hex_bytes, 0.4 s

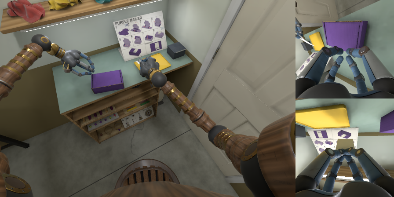R -26 635 703, -31 37 88, -75 -66 1, 1, tips 0 -9 178, 10 1 179, 0 11 178, -11 0 178. L -388 649 643, 56 82 13, -40 41 -82, 20, tips 0 20 179, 20 0 179, 0 -20 179, -19 0 179. Base. Head -7 57. Camera 1646, 0 84 54, 100 0 0

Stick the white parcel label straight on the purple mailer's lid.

C03B7F7A68667A882AFF98007DA81F82D8018218068348237BF8018278357D0839800800800E65800800800800800800800800800800800800800800800800800
